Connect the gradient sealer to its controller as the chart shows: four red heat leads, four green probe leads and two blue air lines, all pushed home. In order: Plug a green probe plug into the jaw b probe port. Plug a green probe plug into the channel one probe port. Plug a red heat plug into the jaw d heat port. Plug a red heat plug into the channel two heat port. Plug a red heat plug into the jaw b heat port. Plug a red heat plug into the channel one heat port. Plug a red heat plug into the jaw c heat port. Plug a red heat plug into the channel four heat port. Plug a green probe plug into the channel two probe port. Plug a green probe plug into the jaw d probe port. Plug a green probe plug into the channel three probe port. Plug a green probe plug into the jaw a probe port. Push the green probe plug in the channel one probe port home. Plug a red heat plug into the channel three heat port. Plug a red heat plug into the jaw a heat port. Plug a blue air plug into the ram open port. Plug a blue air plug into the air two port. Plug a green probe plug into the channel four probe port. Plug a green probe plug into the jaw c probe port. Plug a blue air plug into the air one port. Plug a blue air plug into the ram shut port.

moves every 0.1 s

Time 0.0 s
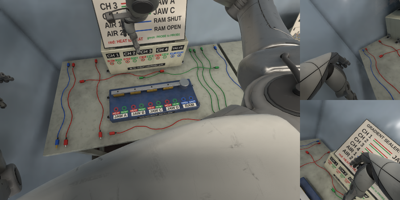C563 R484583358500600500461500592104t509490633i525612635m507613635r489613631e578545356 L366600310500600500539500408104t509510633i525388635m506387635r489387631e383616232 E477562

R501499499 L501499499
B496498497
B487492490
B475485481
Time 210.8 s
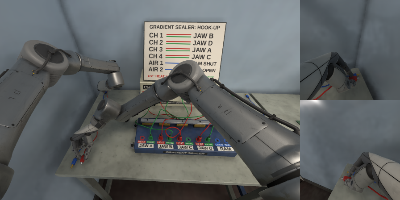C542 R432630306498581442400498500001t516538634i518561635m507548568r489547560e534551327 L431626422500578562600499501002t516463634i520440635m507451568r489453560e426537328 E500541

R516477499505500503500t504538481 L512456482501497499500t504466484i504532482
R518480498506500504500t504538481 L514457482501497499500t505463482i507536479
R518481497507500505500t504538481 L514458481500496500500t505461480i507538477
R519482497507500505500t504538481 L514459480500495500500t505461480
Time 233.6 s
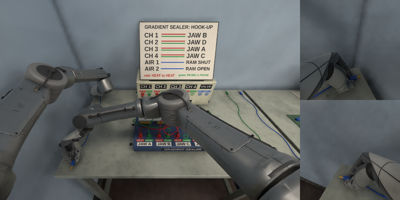C542 R417642307503586449400503498002t516536635i517562637m507547580r489543571e524572320 L413642428502579561600498500003t516463634i517435635m507453580r489456571e420555328 E500541

R502495499t504530486i506469484m500500496r500500497 L502493498t501496500i501505500
R503488501500500501500t505537483i507466481 L503486497t500498500i500503500
R505482502t503529488i505473487m500500497r500500497e505490504 L506479495t501486495i502514495m500500499r500500499
R508479502501499501500t502520493i503481492m500500497r500500497 L510472493t503471487i505528486m500500496r500500497
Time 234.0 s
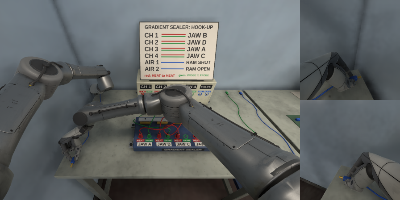C542 R419637307503586449400502498000t516538634i517560636m507547576r489544567e525570322 L415636427502579561600498500000t517462634i517438636m507453579r489456571e419550327 E500541

R512476503502498502500t502520493i503482492m500500497r500500497 L515465492501499499500t505461479i508538477
R515473504502498503500t502520493m500500497r500501497 L518461492t505462480i508536478m500500497r500500497
R518473504502497503500t502522492i504479491m500500497r500501497 L522459492500499499500t505462480i507537478m500500497r500500497e505472499
R520475504502497503500t503525490i505475489m500500497r500501497 L524459492500499499500t505462480m500500497r500500497
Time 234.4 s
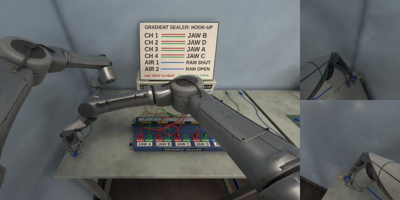C542 R425626310501588453400498494000t517538634i517561636m507548572r489545563e533563326 L423619424502578562600496502000t517460633i517438635m507453575r489456566e418536326 E500541

R521476504503497503500t503529488i506471486m500500497r500501497e520486508 L525459492501498499500t505462480m500500497r500500497
R521477504503497503500t504533485i507468483m500500497 L525460492501498499500t505462480m500500497r500499497
R521478504503496504500t505536482i508464480m500501497r500501498 L526461492501499499500t505462480m500500497r500499497
R522478504503496505500t505539480i508461477r500501499 L527462492501499499500t505462480m500500497r500499497
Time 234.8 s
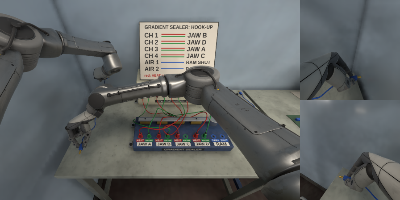C542 R434616312498590457401492489000t517539634i517561636m507548568r489546560e544557329 L433602421502577564600495503000t517460634i518438635m507452571r489455563e420524324 E500541

R523479503504496505500t505539480 L528462492501498499500t505462480m500500497
R524480503504495504500t505538480 L528461492501498498500t505462480m500499497r500499498
R524480503504495504500t505538480e526496502 L529462491501498498500t505462480
R525481503504495505500t505538480i508460476e526495502 L529462491501498499500t505462480r500498499
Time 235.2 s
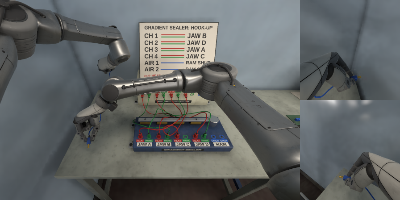C542 R443608314493593463403486482000t517539633i518561636m507549568r489546560e555554331 L445587418502576565600492506000t517460634i518438635m507451568r489454560e424515322 E500541

R525481503504495506500t504535483i507463479 L530463492501498499500t505462480
R526482503505495506500t505536482i508462478 L529464492501498498500t505462480e518486498
R526481504505494506500t505538480i508460476 L530462492502497498500t505462480
R527482503505494506500t505538480 L530465490502497498500t505462480
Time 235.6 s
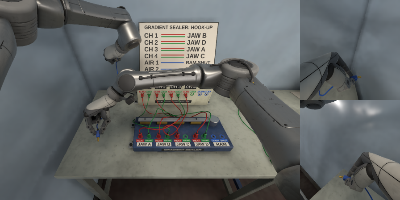C542 R454600317487594470406478473000t517539634i517561636m507549568r489546560e568551331 L458571415501574567599490510000t517460634i518438635m507451568r489453560e430506320 E500541

R527483503506494507500t505538480 L530466490502498498500t505462480
R528483503506493507500t505538480 L531465491502497498500t505462480
R529484502506492507500t505538480 L532466491502497498500t505462480
R530485503507492508500t505538480 L532466490502497498500t505462480
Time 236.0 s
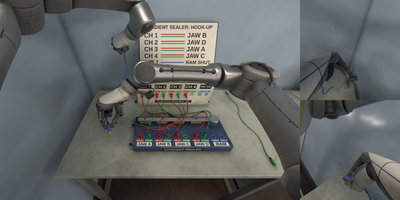C542 R466593319479595478413471461000t517539633i518561636m507549568r489546560e582553329 L471556411501572569598486514000t517460634i518438635m507451568r489453560e439500318 E500541

R529486503508492509500t505538480e529508492 L531468489503497498500t505462480
R529486502508491510500t505538480e528508491 L530470489503496497500t505462480
R528487502508491510500t505538480 L528472490503496497500t505462480
R527489502508491510500t505538480 L527476490503496497500t505462480
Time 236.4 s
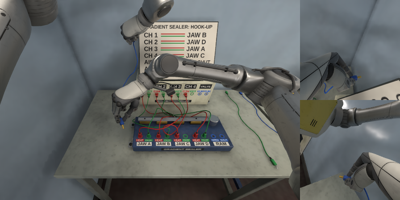C542 R478587321466593487423465446000t517539633i518561636m507549568r489546560e595556325 L484543407499569572596481519000t517460634i518438635m507451568r489453560e449496316 E500541

R525492502508491509500t505538480 L525480491503497497500t505462480
R524493502508491509500t505538480 L522483491503497497500t505462480
R522494502508491510500t505538480 L520485491503496497500t505462480
R520496501509490510500t505538480 L518488491503496497500t505462480
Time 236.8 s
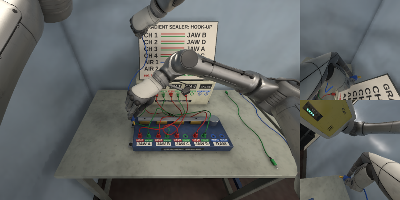C542 R488584322453588494437462432000t517539633i518561636m507549568r489546560e605562320 L494535404498566575594476523000t517460634i518438635m507451568r489453560e457494314 E500541

R521497501509490511500t505538480e514515489 L517491491503496497500t505462480
R519498501509490511500t505538480 L515494491503496497500t505462480
R511499500506494506500t505538480 L509496494t505462480
R502500499t505538480 Lt505462480
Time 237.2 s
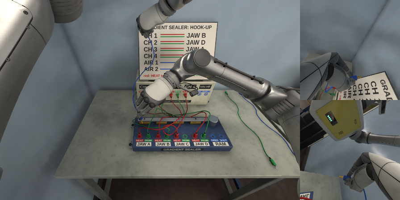C542 R494584323443582498450463422000t517539633i518561636m507549568r489546560e611568315 L499534402497564577593473526000t517460634i518438635m507451568r489453560e462494313 E500541

Rt505535483i508463479 Lt505462480
Rt503528488i506469485m500500499r500501499 Lt505462480
Rt502520493i504477490m500501498 Lt505462480
Rt502517494i504480492m500500499 L500499498t505462480
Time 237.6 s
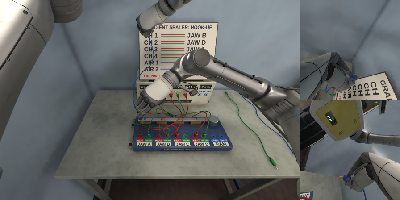C542 R494584323444583497450463422001t517538634i518561636m507549567r489547559e611568315 L499534402497564577592472526000t517460634i518438635m507451568r489453560e463494313 E500541

Rt502518494 Lt505462480
R498500498t502518494 L498499497t505462480
Rt502518493m500500501r500500501 Lt505462480
Rt503519493 Lt505462480
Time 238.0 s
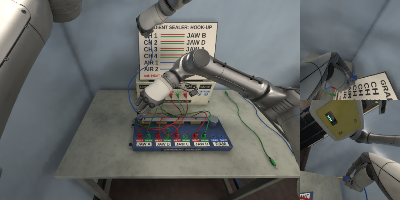C542 R494584323444583497450463422000t517538634i522561636m507549567r489547560e611568315 L499534401497564577592472526000t517460634i518438635m507451568r489453560e462494313 E500541

Lt505462480
Lt505462480
Lt505462480 B500498496
Lt505462480 B501493485
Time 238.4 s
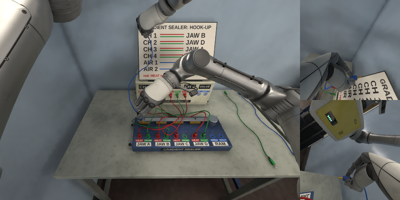C542 R494584323444583497450463422000t517538634i522561636m507549568r489547560e611568316 L499534401497564577592472526000t517460634i518438635m507451568r489453560e462494313 E500541

Lt505462480 B503487469
R503499499500500501500 Lt505463480 B504481454
Lt505463480 B504475443
Rt505518494 Lt505463480 B504471435
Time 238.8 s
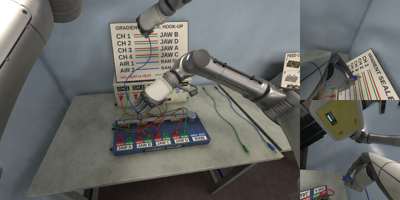C542 R494584323444583497450463422000t517538634i522561636m507549568r489547560e612568315 L499534401498564577592472526000t517460633i518438635m507451568r489453560e463494313 E500541

Rt505518494 Lt505463481 B504470432
Rt506519493 Lt505463481 B504472433
Rt506519493 Lt505463481 B504474439
Rt506519493 L495499498t505463480 B504478449
